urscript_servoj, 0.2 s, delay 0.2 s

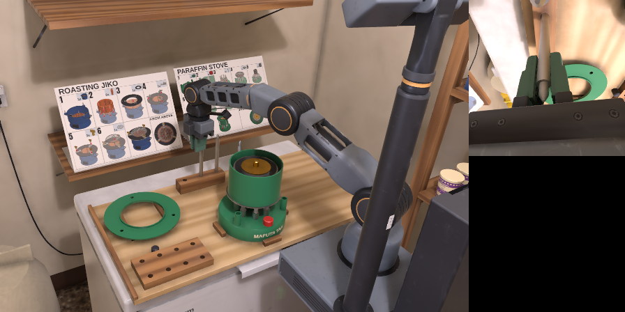R joints -18 58 46 0 76 99, 650 188 181, 0 0 -100, -99 -16 0, 12. Torso joints 567. Base. Camera -493 789 925, 72 -47 -52, -52 -85 5
servoj([-0.3074, 1.0109, 0.8081, 0.0030, 1.3216, 1.7211])
rq_move(222)
set_torso([0.567])
set_base([0.000, 0.000, 0.0000])

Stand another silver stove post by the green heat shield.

servoj([-0.3238, 0.8490, 0.8849, 0.0029, 1.4058, 1.6972])
rq_move(254)
set_base([0.000, 0.000, -0.0004])
